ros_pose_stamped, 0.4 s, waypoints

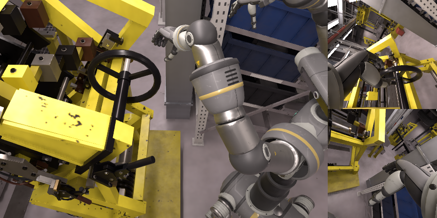R 430 30 1608, 0 0 -100, 100 0 0, 81, tips 13 -10 103, 18 89 104, 3 90 105, -11 90 102, -24 88 86. L 476 359 1632, 37 24 -90, -85 47 -22, 42, tips 13 -14 104, 18 -68 105, 3 -68 105, -10 -68 102, -22 -69 93. Camera 8 786 2166, 46 -41 -79, -68 -73 -1
right_pose: {position: {x: 0.4304, y: 0.0295, z: 1.6078}, orientation: {x: -0.707, y: -0.707, z: -0.001, w: 0.000}}
right_gripper: {position: 0.0806}
right_thumb: {thumb_x: 0.0125, thumb_y: -0.0103, thumb_z: 0.1033}
right_index: {index_x: 0.0178, index_y: 0.0890, index_z: 0.1043}
right_middle: {middle_x: 0.0033, middle_y: 0.0896, middle_z: 0.1053}
right_ring: {ring_x: -0.0106, ring_y: 0.0899, ring_z: 0.1022}
right_little: {little_x: -0.0237, little_y: 0.0878, little_z: 0.0858}
left_pose: {position: {x: 0.4762, y: 0.3593, z: 1.6322}, orientation: {x: -0.513, y: 0.828, z: 0.007, w: 0.227}}
left_gripper: {position: 0.0417}
left_thumb: {thumb_x: 0.0129, thumb_y: -0.0137, thumb_z: 0.1044}
left_index: {index_x: 0.0176, index_y: -0.0676, index_z: 0.1054}
left_middle: {middle_x: 0.0035, middle_y: -0.0685, middle_z: 0.1051}
left_ring: {ring_x: -0.0104, ring_y: -0.0680, ring_z: 0.1022}
left_little: {little_x: -0.0223, little_y: -0.0692, little_z: 0.0933}

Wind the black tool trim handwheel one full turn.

right_pose: {position: {x: 0.4307, y: 0.0296, z: 1.6077}, orientation: {x: -0.707, y: -0.707, z: 0.000, w: 0.000}}
left_pose: {position: {x: 0.5783, y: 0.3788, z: 1.5789}, orientation: {x: -0.354, y: 0.861, z: 0.008, w: 0.365}}
left_gripper: {position: 0.0421}
left_thumb: {thumb_x: 0.0122, thumb_y: -0.0114, thumb_z: 0.1040}
left_index: {index_x: 0.0176, index_y: -0.0668, index_z: 0.1061}
left_middle: {middle_x: 0.0034, middle_y: -0.0671, middle_z: 0.1048}
left_ring: {ring_x: -0.0105, ring_y: -0.0673, ring_z: 0.1022}
left_little: {little_x: -0.0232, little_y: -0.0675, little_z: 0.0916}
